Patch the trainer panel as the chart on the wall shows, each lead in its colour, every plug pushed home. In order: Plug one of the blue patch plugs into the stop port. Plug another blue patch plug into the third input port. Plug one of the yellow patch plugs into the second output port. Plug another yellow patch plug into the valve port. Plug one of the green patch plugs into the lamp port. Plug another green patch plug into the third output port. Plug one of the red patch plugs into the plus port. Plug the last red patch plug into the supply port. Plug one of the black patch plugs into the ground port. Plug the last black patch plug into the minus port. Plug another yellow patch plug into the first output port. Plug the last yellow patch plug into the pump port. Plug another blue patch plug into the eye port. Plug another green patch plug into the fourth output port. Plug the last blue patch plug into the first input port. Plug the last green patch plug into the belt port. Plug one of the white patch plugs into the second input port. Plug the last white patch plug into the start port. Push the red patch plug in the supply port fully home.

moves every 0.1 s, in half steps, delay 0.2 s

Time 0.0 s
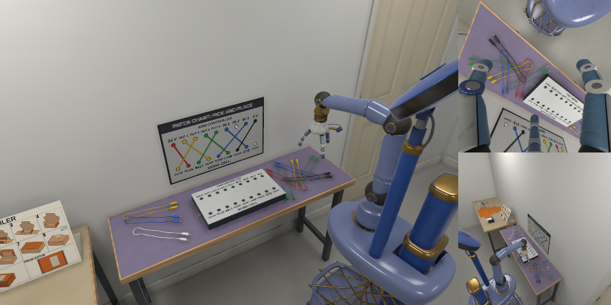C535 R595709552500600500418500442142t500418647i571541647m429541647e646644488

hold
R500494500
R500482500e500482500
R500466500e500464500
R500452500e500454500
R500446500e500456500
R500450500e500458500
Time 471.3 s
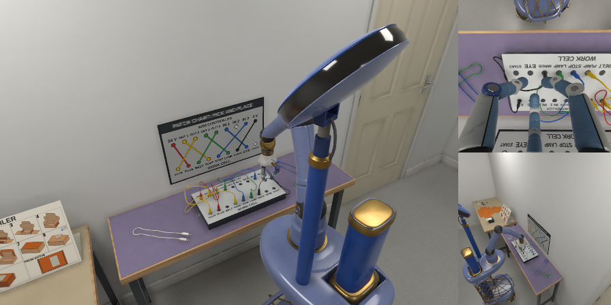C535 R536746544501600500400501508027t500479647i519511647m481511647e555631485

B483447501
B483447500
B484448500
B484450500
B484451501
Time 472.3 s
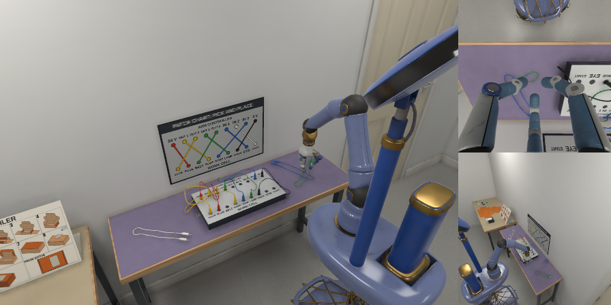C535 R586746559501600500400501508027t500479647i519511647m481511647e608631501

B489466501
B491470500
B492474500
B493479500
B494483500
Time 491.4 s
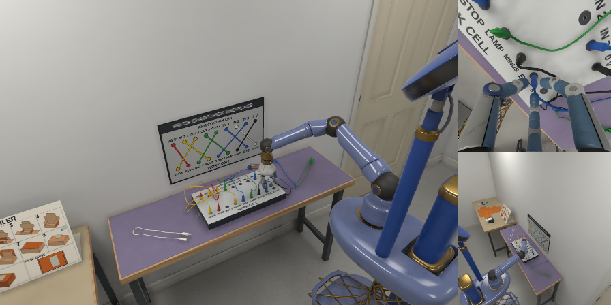C535 R534766552500600500558500582023t500480646i517509646m483510647e610676543

Rt500505500i496498500m505497499
R500500500t500505500i496498500m505497499
Rt500505500i496498500m505497500
Rt500505500i496497500m504498500
R500502500t500503500i496497500m504498500
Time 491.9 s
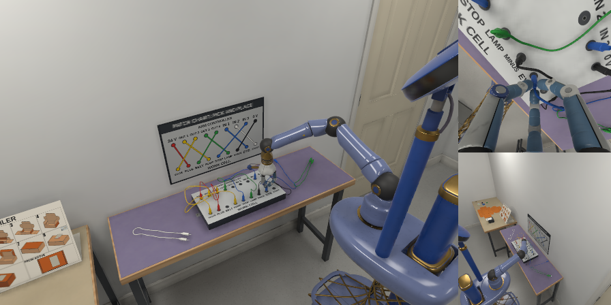C535 R534766552500600500558500582007t500489647i511507647m491505646e610676543

R502504499t500503499i497498498m504498498
R501508497t500509496i489494494m511493494
R501512497t500514493i483490489m517490489
R500516500t500516491i481489487m519489487
R500520500
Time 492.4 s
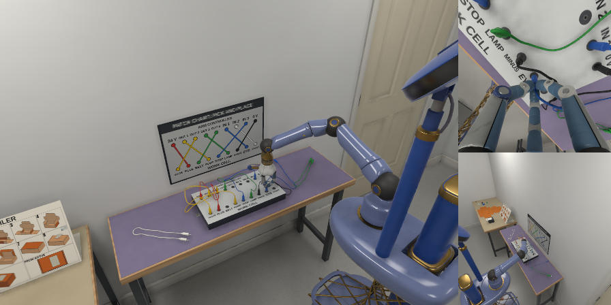C535 R534767552500600500558500582002t500491647i509506647m493504647e610676543

R500524500i482489488
Rt500514492
R501516502500500500500
hold
hold
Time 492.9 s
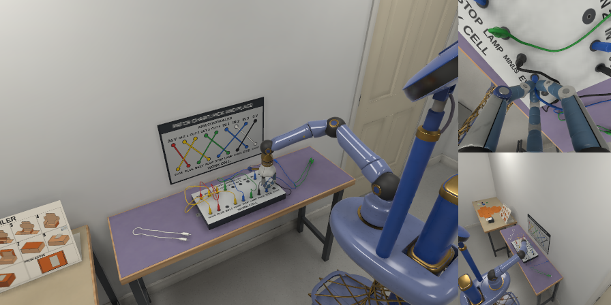C535 R534768552500600500558500582001t500492647i509506646m494504646e610677543

hold
R501510502t500512493i484490490m515491490
R501506502t500502496i494496495m505497495
R501504502t500491499i506503499m492504499
R500500500t500488500i510506500m488507500
R500494500t500488502i511506502m487508502
R500488500t500493501m492505502
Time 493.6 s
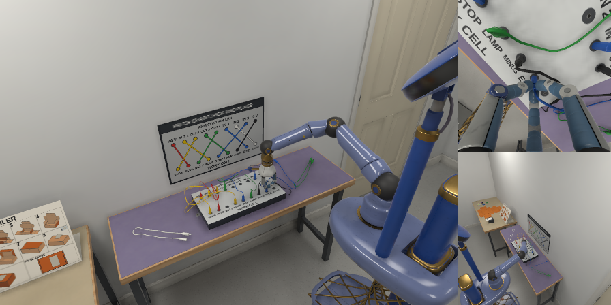C535 R534769552500600500558500582007t500487645i510506645m491505645e610677543

R500480500t500498500i505503501m497502501
R500470500
R500456500t500501500
R501442502
R500426500i499500500
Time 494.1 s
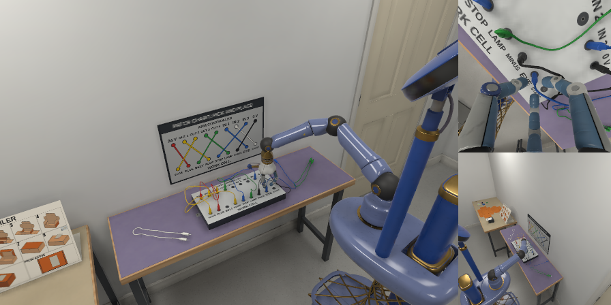C535 R534763552500600500558500582028t500478646i520511647m481511647e610675543

R500414500i498499500
R500410500
R500416500
R500448500
R500482500
